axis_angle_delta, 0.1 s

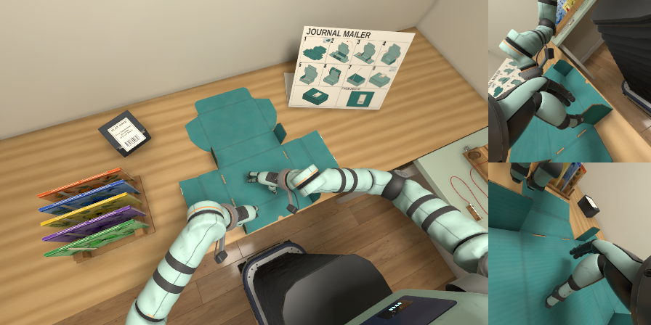R 476 33 58, 1 1 -100, 77 64 1, 81, tips 13 -11 103, 18 89 104, 3 90 105. L 396 145 126, 0 0 -100, -1 100 0, 28, tips 13 -19 104, 18 -59 105, 4 -60 105. Base. Camera 345 229 774, 30 -22 -93, -41 -91 9

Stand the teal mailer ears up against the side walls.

right position: -0.1 0.0 -1.5; rotation: 0.51 -0.86 0.00 0.4; thumb: 0.0 0.0 0.0; index: 0.0 0.0 0.0; middle: 0.0 0.0 0.0
left position: -0.2 -0.1 -1.7; rotation: 0.09 0.26 -0.96 0.9; gripper: 2.8; thumb: 0.0 0.0 0.0; index: 0.0 0.0 0.0; middle: 0.0 0.0 0.0
base: 0.0 0.0 0.0
